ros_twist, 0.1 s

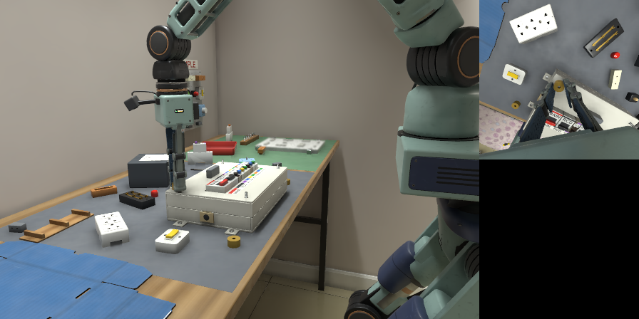R 541 153 872, 0 -1 -100, 71 -70 1, 23. Base. Camera 140 797 1093, 36 -90 -23, -93 -36 -2

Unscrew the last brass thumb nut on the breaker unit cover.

twist: {linear: {x: 0.000, y: 0.000, z: 0.000}, angular: {x: -0.03, y: 0.08, z: 2.26}}
gripper: {position: 0.012}
cmd_vel: {linear: {x: 0.000, y: 0.000}, angular: {z: 0.00}}
